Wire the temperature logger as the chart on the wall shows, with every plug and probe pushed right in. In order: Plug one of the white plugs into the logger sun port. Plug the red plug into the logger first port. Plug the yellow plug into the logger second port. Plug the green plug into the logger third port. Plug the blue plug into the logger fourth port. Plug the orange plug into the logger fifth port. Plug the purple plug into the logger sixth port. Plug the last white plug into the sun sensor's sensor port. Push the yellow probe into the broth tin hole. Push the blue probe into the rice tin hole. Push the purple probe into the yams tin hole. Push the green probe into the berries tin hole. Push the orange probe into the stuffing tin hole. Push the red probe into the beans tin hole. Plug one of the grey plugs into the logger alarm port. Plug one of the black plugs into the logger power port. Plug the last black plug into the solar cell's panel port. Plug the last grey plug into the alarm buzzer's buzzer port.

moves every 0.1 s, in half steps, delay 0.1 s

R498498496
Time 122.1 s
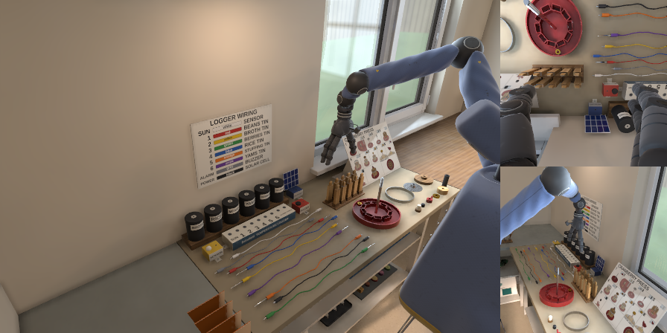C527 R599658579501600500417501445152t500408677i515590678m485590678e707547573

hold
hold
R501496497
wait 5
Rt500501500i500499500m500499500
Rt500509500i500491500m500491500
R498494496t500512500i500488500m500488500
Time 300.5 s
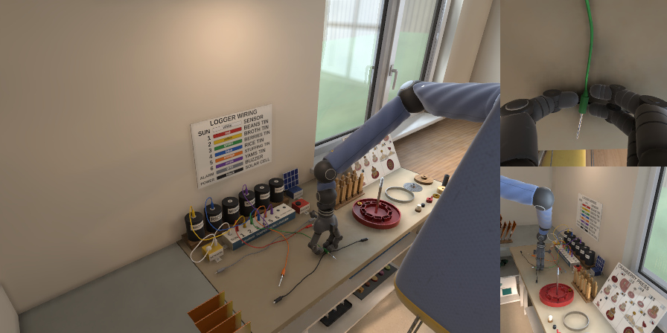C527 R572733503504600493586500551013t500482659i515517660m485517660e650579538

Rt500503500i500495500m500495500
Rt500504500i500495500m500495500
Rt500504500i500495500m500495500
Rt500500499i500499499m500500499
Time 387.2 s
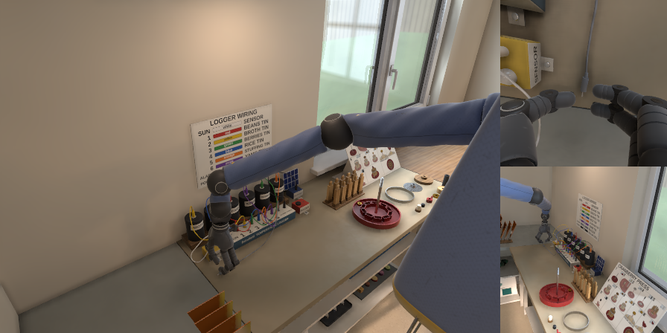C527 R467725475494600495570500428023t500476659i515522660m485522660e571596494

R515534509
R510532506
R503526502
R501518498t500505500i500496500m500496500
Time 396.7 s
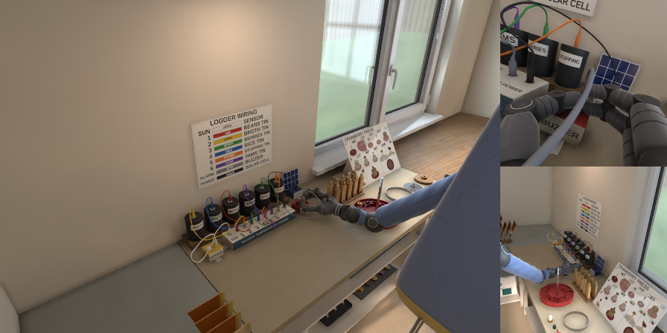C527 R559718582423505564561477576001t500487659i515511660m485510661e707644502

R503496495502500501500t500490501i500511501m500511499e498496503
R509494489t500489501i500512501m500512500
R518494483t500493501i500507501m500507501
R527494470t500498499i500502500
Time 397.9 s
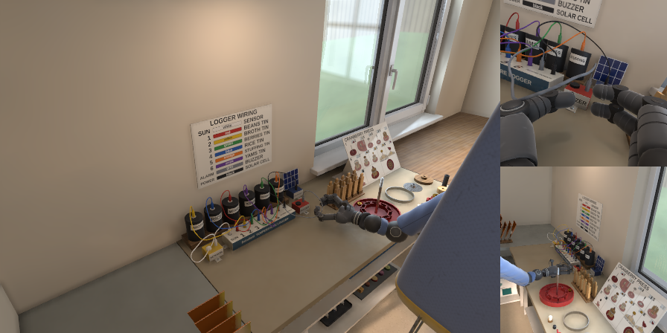C527 R577717561423505564561477576023t500476658i515522660m485522660e725640497

hold
hold
R509496482
R523496465
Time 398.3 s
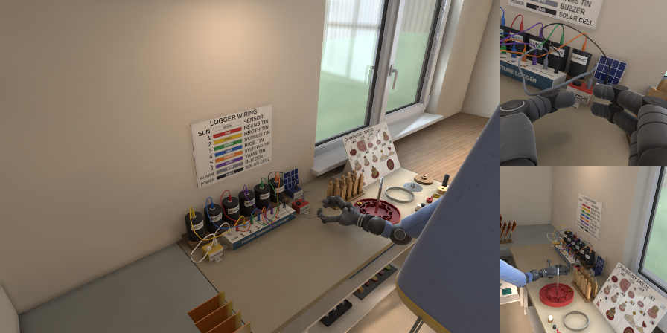C527 R578717560423505564562477576023t500476658i515522660m485522660e726640496

R537494450e531490488
R543488444e535486488
R541478440e540482487
R538468444e543480486
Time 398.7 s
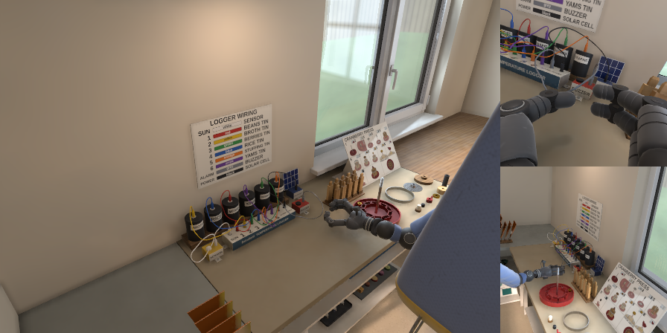C527 R587715549423505564561477576023t500476658i515522660m485522660e735637493

R535458449e543474491
R531450456
R527446458
R525446462
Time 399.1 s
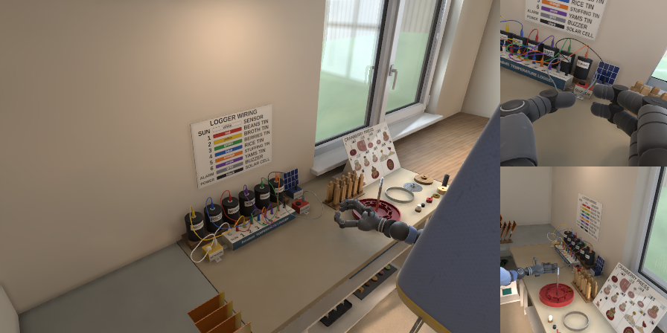C527 R594706539423505564562477575023t500476658i515522660m485522660e744631491

R521456468
R513468478
R507482488
hold
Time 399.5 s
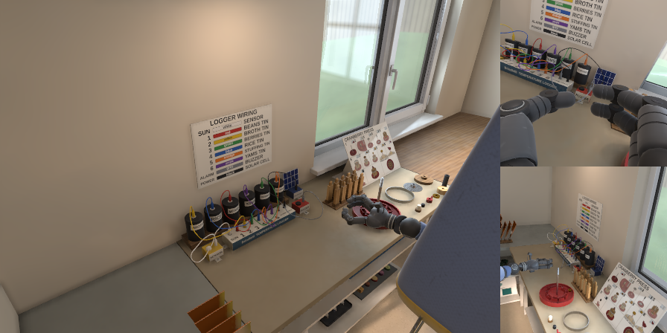C527 R599698533423505564562477575023t500476658i515522660m485522660e749627490

hold
hold
hold
hold
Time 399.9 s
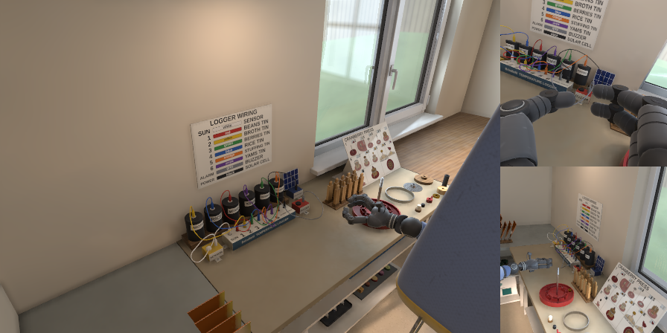C527 R599698533423505564561477576023t500476658i515522660m485522660e749627490

hold
hold
hold
hold
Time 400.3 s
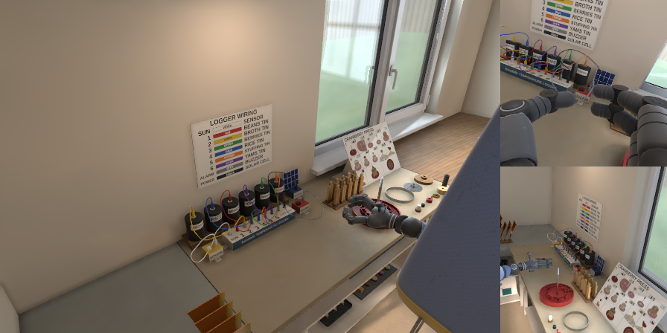C527 R599698533423505564561477576023t500476658i515522660m485522660e749627490

hold
hold
hold
hold
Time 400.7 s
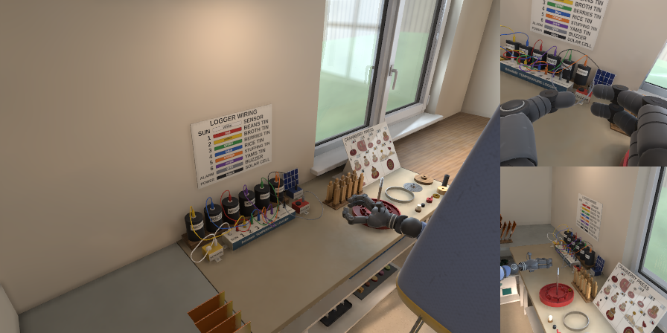C527 R599698533423505564561477576023t500476658i515522660m485522660e749627490

done
